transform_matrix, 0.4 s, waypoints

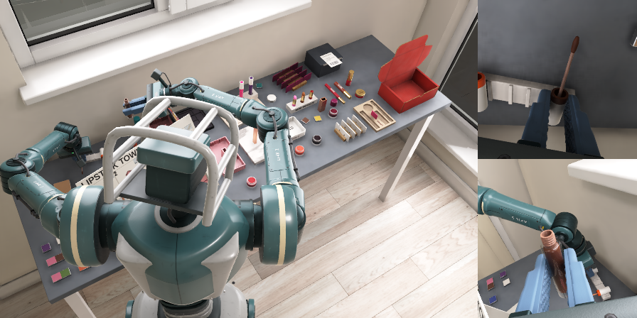R 525 205 333, -9 95 -29, 100 10 0, 16. L 562 434 28, 23 7 -97, -27 96 1, 16. Base. Camera -454 -94 1366, 60 -3 -80, -2 -100 2
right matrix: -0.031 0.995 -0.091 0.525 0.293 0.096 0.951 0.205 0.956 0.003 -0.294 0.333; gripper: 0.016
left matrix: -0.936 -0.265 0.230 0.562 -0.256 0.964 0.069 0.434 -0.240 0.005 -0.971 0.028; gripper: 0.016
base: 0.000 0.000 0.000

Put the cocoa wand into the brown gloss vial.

right gripper: 0.000
left matrix: -0.889 0.044 0.455 0.553 -0.039 0.984 -0.172 0.378 -0.456 -0.171 -0.874 0.131; gripper: 0.000
